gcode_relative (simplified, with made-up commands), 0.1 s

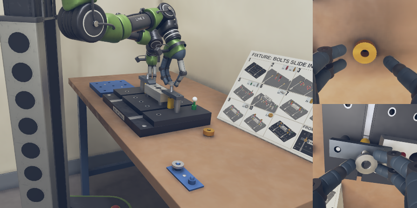R 370 -11 153, 0 0 -100, -64 77 0, 24, tips 0 -21 145, 12 20 146, -12 21 146. L 308 399 42, 0 -1 -100, -7 100 -1, 52, tips 0 35 145, 12 -34 147, -12 -34 147. Base. Camera 250 -1009 413, 6 94 -33, 100 -5 5

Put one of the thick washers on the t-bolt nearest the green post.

T1 G91 G1 X-0.1 Y-0.6 Z-2.6 A0.2 B0.3 C0.0 S9.2
T2 G91 G1 X0.0 Y0.0 Z0.0 A0.0 B0.0 C0.0 S52.6
